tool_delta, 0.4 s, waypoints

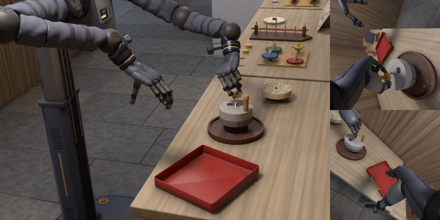R -84 639 1368, 0 100 0, 97 0 -25, 96, tips 15 -12 123, 21 106 124, 4 106 125, -13 107 122, -28 104 102. L 202 719 1571, 40 87 -30, 60 0 80, 13, tips 16 -27 124, 17 -66 125, 7 -45 63, -10 -42 56, -22 -41 51. Camera 859, -3 44 90, 100 6 0

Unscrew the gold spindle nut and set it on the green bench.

R500500500500500500500 L514584503500500500487t501482495i501516495m500500500r500500500l500500500
